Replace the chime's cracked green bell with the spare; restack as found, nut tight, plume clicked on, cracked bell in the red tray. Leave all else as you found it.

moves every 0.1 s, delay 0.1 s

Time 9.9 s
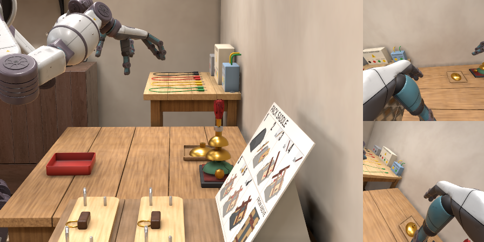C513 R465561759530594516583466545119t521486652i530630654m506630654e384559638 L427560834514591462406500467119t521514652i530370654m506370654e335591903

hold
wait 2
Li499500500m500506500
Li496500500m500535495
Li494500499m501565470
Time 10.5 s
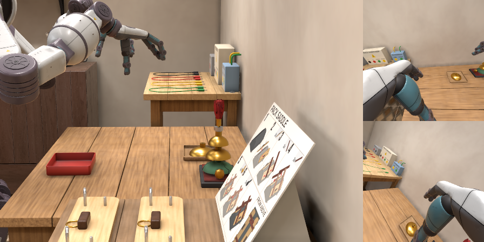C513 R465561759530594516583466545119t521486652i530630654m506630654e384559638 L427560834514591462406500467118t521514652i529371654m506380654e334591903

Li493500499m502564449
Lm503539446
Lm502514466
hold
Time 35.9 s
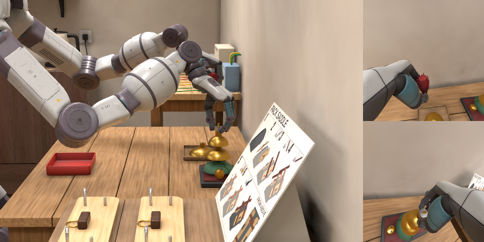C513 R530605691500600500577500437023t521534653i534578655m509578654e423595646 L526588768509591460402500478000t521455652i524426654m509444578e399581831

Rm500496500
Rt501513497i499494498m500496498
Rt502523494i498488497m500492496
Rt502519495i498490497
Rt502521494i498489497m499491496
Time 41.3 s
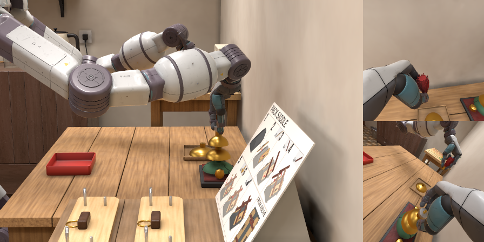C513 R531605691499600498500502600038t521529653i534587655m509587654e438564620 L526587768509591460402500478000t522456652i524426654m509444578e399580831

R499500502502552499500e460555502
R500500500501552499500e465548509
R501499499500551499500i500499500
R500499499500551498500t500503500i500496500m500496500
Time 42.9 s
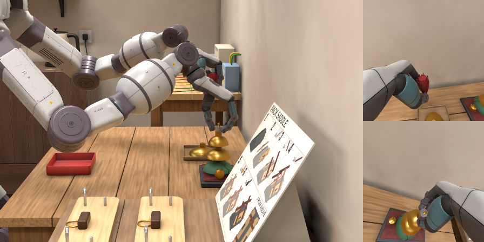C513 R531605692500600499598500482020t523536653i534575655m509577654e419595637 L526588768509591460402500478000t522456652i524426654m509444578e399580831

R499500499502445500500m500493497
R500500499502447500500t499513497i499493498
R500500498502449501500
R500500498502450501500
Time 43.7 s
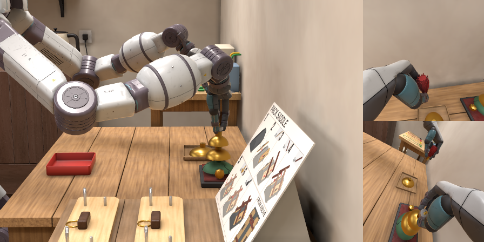C513 R530605691501600499514501599019t522536653i534575655m509577654e433571617 L526588768509591461402500478000t522456652i524426654m509444578e399580831

R502501499501447501500t500507498i499496499m500496499
R502501500500444501500t499500500i500499500m500499500
R502501500499453501500t500499500m500500499
R501500500499475501500t499499500i500500499m500500499
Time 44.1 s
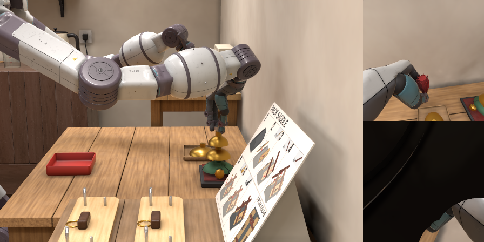C513 R530605691501600501443500582022t523535654i534576655m509578655e446558633 L526588768509591461402500478000t522456652i524426654m509444578e399580831

R501500500499503501500t499499500m500501500
R501500499499531501500t499499499i499501499
R500500499500549500500t499496500i499504500m500505500e469529455
R499500499501554499500t499493500i499511500m500508500
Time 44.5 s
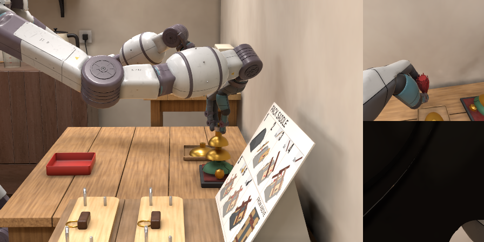C513 R531605691500600499464501593024t522533653i534577654m509579654e445560631 L526588768509591460402500478000t522456652i524426654m509444578e399580831

R499499500501553499500t499495500i499512500e461537465
R499499502501551499500t499498500i500509500e461550490
R500500501501550499500t500501500i500502500e462554507
R500500500501550499500i501498500e467543508
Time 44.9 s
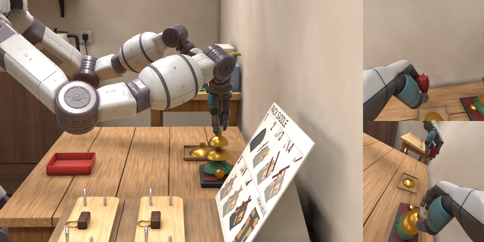C513 R530605692499600499538501593039t521528653i533589654m509587654e430576618 L526588768509591460402500478000t522456652i524426654m509444578e399581831

R500499499500550499500t500502500i500501500
R499499500500551499500t500505500i500498500m500496500
R500500500499552499500t500506500i500496500m500495500
R500500501499553499500i500496500m500495500
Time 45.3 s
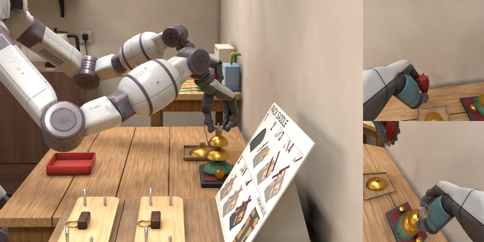C513 R530605691499600501590501543034t522531653i533588654m509585654e419590621 L526588768509591460402500478000t522456652i524426654m509444578e399581831

R501500502499555499500t500505500i500496500m500495500
R500500501498557499500t500504500i500496500m500495500
R500499501498558500500t500500499i500496500m500495500
R501499501498547500500t501500499i500496500m500495500
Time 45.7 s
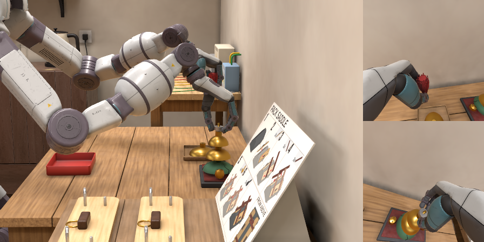C513 R530605691500600502593501465025t521535654i533582654m509579655e418597637 L526588768509591461402500478000t522456652i524426654m509444578e399581831

R501500502498525500500i500496500m500495500
R500500500498497500500i500496500m500500499
R499500500498469500500t501500500i500496500m500500499
R499501500499450500500i500496500
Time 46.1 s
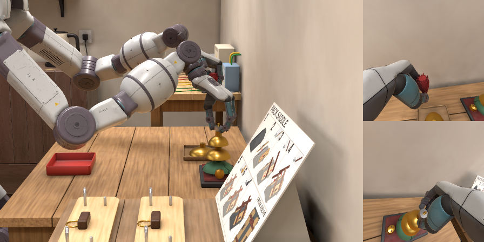C513 R531605691500600500588500453023t522534653i534578655m509577654e419598645 L526588768509591460402500478000t522456652i524426654m509444578e399581831

R499500500500443500500t500502500i500499500m500497500e490492444
R499500500501443500500t500508499i499498499m500495499
R500500500502445500500t501513497i499495498m500492498
R499500500502447501500t501513497i499494498m500492497
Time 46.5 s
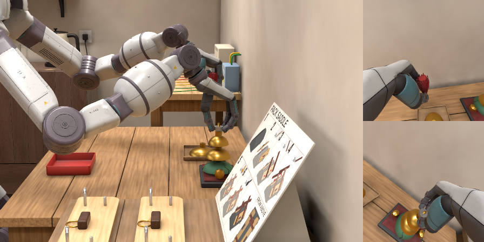C513 R531605691500600498597500522021t522535653i533577655m509577655e417595629 L526588768509591461402500478000t522456652i524426654m509444578e399580831

R499500500502449501500t501513497i499493498m499491497
R500500501502449501500
R500500501502449501500
R499501501501450501500m500492497e530466500
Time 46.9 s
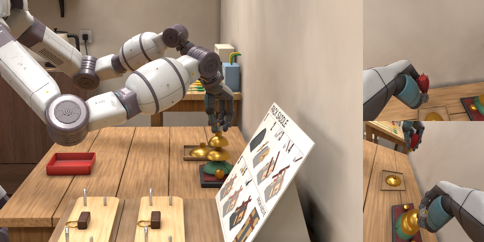C513 R531605691501600499548500588019t522536653i533576654m508575655e425582619 L526588768509591461402500478000t522456652i524426654m509444578e399580831

R499501500501449501500e536455501
R500501499500447501500
R500501499500446501500t501507498i500497499m500496498
R500501500500444501500t500499500i500499500m500499500
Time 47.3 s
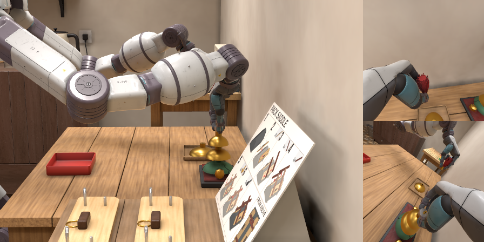C513 R531605691501600500474500596020t522536653i533576654m509576655e440565626 L526588768509591461402500478000t522456652i524426654m509444578e399580831

R500500500499456501500i499500500m499500500
R500500499499478501500t500499500i500501500m500501500
R500500499499494501500t499499500 Lt503481494i504521492
Ri500501500m500502500
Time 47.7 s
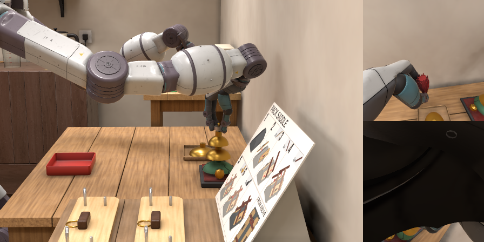C513 R530605692500600501438499578023t522534653i533578655m508577655e447558636 L526588769509591460402500478000t522456652i524426654m509444578e399580831

R500500499499500500500t499495500i500505500m500505500
Rt500494500i500510500m500511500
Rt500496500i500508500m501511499
Rt500499500m501506500
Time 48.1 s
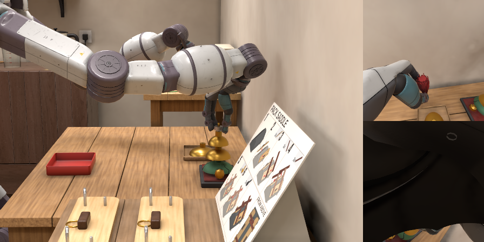C513 R530605691500600500438500578037t521529653i534586655m508587655e448557636 L526588768509591460402500478000t522456653i525426654m509444579e399580831

R500500500500501500500m501500500
R500500500500517500500
R500501500500539500500e476525463
R499501499500552500500
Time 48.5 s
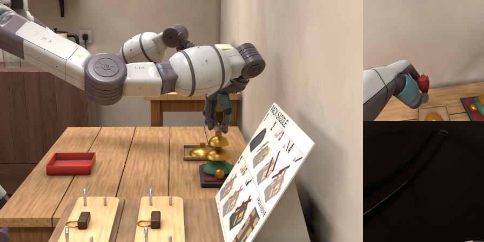C513 R531605692500600499460501592038t521529653i533587655m509587655e444562630 L526588769509591460402500478000t522456653i525426654m509444579e399580831

R499499499501555499500
R499499501502554499500e458546477
R499499502502553499500e457558503
R499501501501553499500e461554512
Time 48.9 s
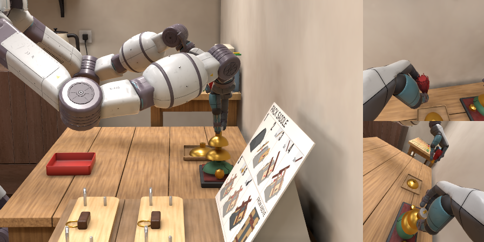C513 R530604691499600499527501596037t521529653i533587655m509587655e432573619 L526588768509591461402500478000t522456653i525426654m509444578e399580831

R500500500500553499500
R500499499500553499500t500503500i500498500m500497500e476529510
R500499500500554498500t500505500i500495500m500495500 Lt504481493
R500500501499555499500t500505500m500495500
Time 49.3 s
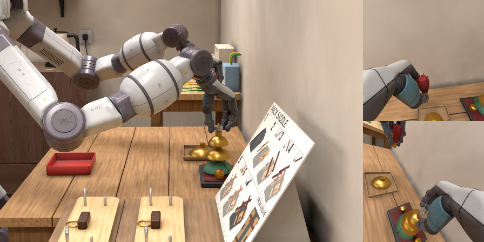C513 R530605691499600501587501550035t521530653i533586655m509586655e419591623 L526588768509591460402500478000t522456653i525426654m509444579e399581831

R500499502499556499500t500504500i500495500m500495500
R500499502499557499500t500504500i500495500m500495500
R500499501498558499500t500499500i500495500m500495500
R501499501498553500500i500495500m500495500
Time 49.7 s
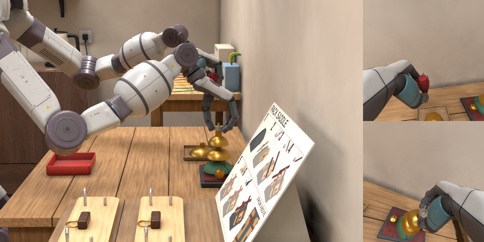C513 R530605691499600502596501471024t521535653i533580655m509579655e416599639 L526588768509591461402500478000t522456652i525426654m509444579e399581831

R500499502498532500500i500499500m500494500
R500499501497507500500t500502500i500499500m500499500
R499500500498477500500t501508499i500497499m500497498e495500474
R499500500499454500500t501514497i499494498m499495497
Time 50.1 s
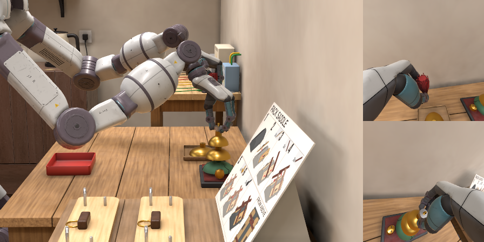C513 R531605692500600500581500442024t521533653i534578655m509577656e419599653 L526588768509591460402500478000t522456652i525426654m509444579e399581831

R499500499500444500500t501515496i499493497m499492496
R500500499501443500500i499493498
R500500500502444500500i499492498m500492497
R500500500502445500500t499513497
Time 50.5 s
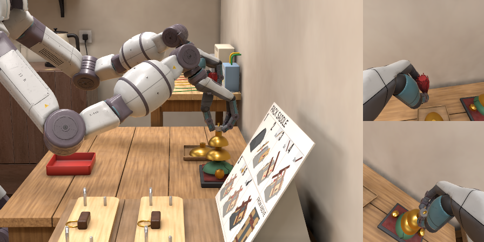C513 R530605691500600498596501527019t523537653i534577654m508576654e417595629 L526588768509591460402500478000t522456652i525426654m509444579e399581831

R500500499502446500500
R500500499502447501500
R500500500502447501500
R500501500502447501500e531464498
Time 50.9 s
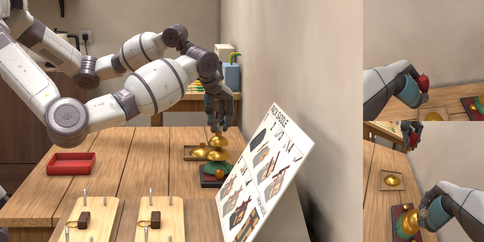C513 R530605691500600498558501581019t522537653i534577654m509576654e422587622 L526588768509591461402500478000t522456652i525426654m509444579e399581831

R501501500501447501500
R501501499500447501500 L500500500
R501501500500445501500t499506499i499496499m500497499
R501501500500443501500t500499500i500499500m500499500
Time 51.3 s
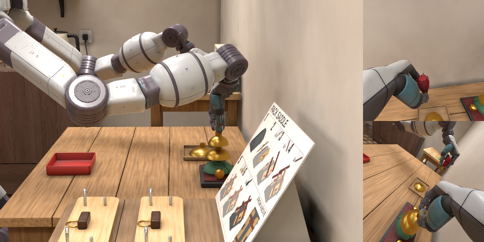C513 R530604691501600500474500597019t523536653i534576655m509576654e439569629 L526588768509591461402500478000t522456652i525426654m509444579e399580831

R501500500500455502500i500501500m500501500
R500500500499477502500t500499500
R500500499499506501500t499499500m500502500
R499500499499534500500i500501500m500502500
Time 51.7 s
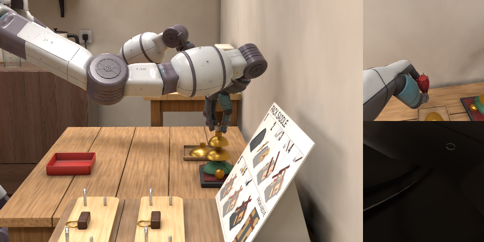C513 R531605692500600501439500579022t523534653i534578655m509577654e447560639 L526588769509591460402500478000t522456652i525426654m509444579e399580831

R499500499499551500500t499495500i500505500m500505500e466537458 Lt505481493
R499500499500556500500t500493500i499510500m500509500
R500499501501555499500t500494500i499508500m500509500e459541472
R500499502502554498500t500498500m500505500e458551497
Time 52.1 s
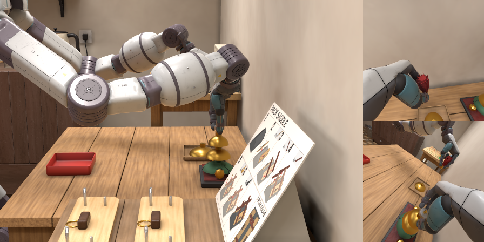C513 R530605691499600498505502600035t522529654i534585655m509584655e436572625 L526588768509591461402500478000t524456652i525426654m509444579e399581831

R500499501501553499500t500501500e461549507
R499501500501553499500i500499500
R500498499500553498500t500504500i500498500m500498500
R500499500500553499500t500506500i500494500m500495500e480525519
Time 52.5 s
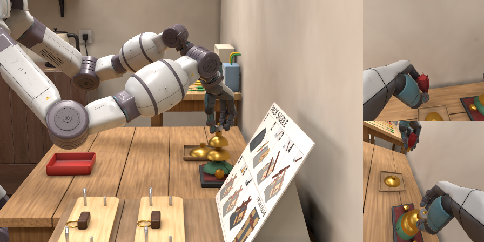C513 R530605691499600500579501561037t522529654i533586655m509587655e419592625 L526588768509591460402500478000t524456652i525426654m509444579e399581831

R500499501500554499500m500495500
R500500502499556499500t500505500i500494500m500495500
R500499502498558499500t499505500i500494500m500495500
R500499501498558499500t499500500i500494500m500495500
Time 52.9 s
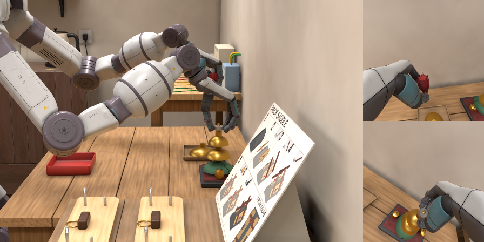C513 R530605691499600501600501496026t522535654i533580655m509581655e415599636 L526588768509591461402500478000t524456652i525426654m509444579e399581831

R500499501498555499500i500497500m500495500 Lt502481494
R500499501498537499500i500500499m500495500
R500499501498513500500m500498500
R500500500499483500500t501508498i500496499m500497498e497500480
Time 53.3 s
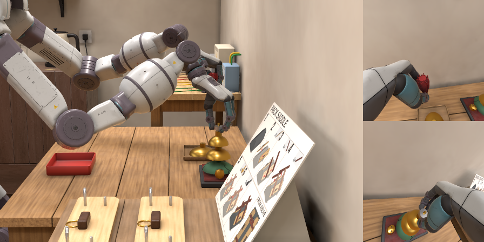C513 R531604691500600501578500437024t520533654i534578655m509577655e418600656 L526588768509591460402500478000t523456653i525426654m509444579e399581831

R500500500499458500500t502513497i499493499m500495497
R499500499500445500500t501513497i499493499
R500500499501442500500t501514497i499493499m500494498
R500500499501443500500t500514497i499492498
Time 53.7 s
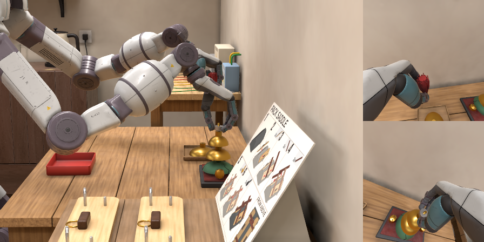C513 R530605692499600499600501503021t522536653i534576655m509577655e416599638 L526588768509591460402500478000t523456653i525426654m509444579e399580831

R500500499502445500500t500515496m500493497
R500500499502446500500
R500501499502447501500
R501501499502448501500
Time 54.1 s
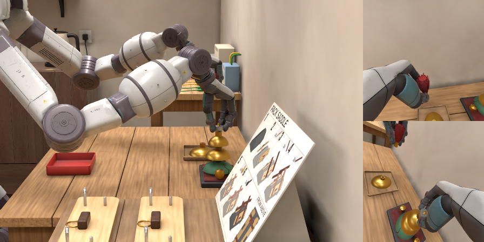C513 R530604691500600498568501573020t521536653i534576655m509577655e421590624 L526588768509591461402500478000t523456653i525426654m509444579e399581831

R501501499502448501500
R501501499501447501500
R501501500500445501500
R501501500500443501500t501508498i499496499m499496499
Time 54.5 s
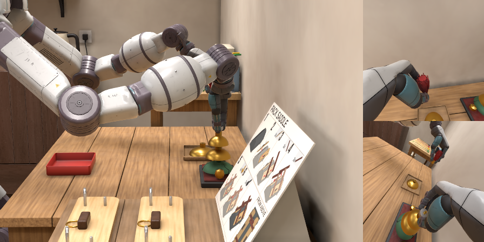C513 R530604691501600500508500600020t521536653i534576655m509577654e430580626 L526588768509591461402500478000t523456653i525426654m509444579e399580831

R501501500500442501500t500501500i500499500m500499500
R501500500500453501500t500499500i500501500m500501500
R501500500499475501500
R501500500499492501500t499499500i500501500m500501500
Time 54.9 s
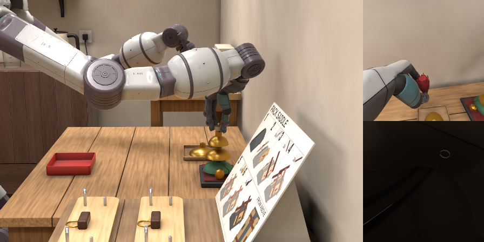C513 R530604691501600501440500580023t522534654i534577655m509578655e445563638 L526588768509591461402500478000t523456653i525426654m509444578e399580831

Rm500502500
R500500500t500496500i500504500m500505500
Rt500493500i499510499m500510500
Rt500495500i499511499m500507500
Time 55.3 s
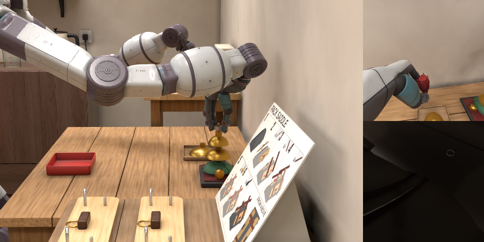C513 R531604691500600500438500578031t521531653i534582655m509583655e447561641 L526588768509591461402500478000t523456653i525426654m509444579e399580831

R500500500t500498500i499506500
R500500500500501500500i500501500
R500500500500517500500i500498500e490512484
R500501500500539500500
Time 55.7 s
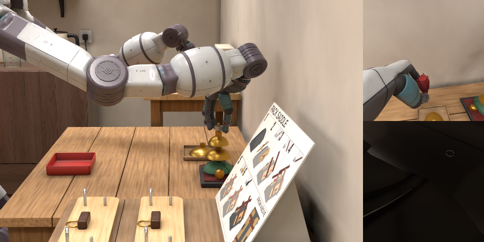C513 R531604692500600500445500584038t521529653i534588655m509587655e446562639 L526588768509591460402500478000t523456653i525426654m509444578e399580831

R499501498500552500500
R499499498501555499500
R499498500501554499500e459542475
R499500501501553499500e460544490
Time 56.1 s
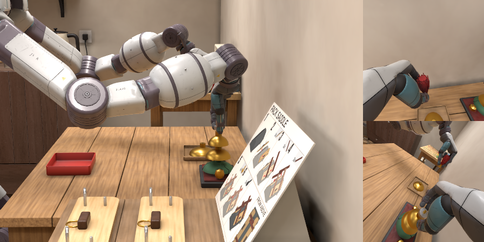C513 R531604691499600499509501600038t521529653i534587655m509587655e435574627 L526588768509591460402500478000t523456653i525426654m509444579e399581831

R499500501501553499500
R500500500501553499500e468532501
R500499500500553498500t500503500i500498500m500497500
R499500500500553498500t500506500i500495500m500494500
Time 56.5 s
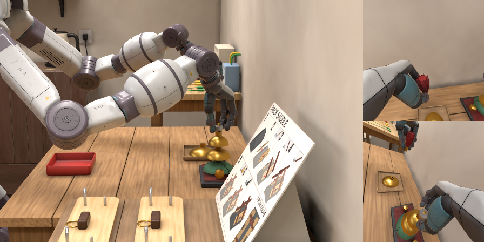C513 R531604691499600500576501565038t521529653i534587655m509587655e421590625 L526588768509591460402500478000t523456653i525426654m509444579e399581831

R500500501499554499500
R500500501499556499500t500505500i500495500m500494500
R501499501499558499500t500505500i500495500m500494500
R500499501498558500500t500502500i500495500m500494500
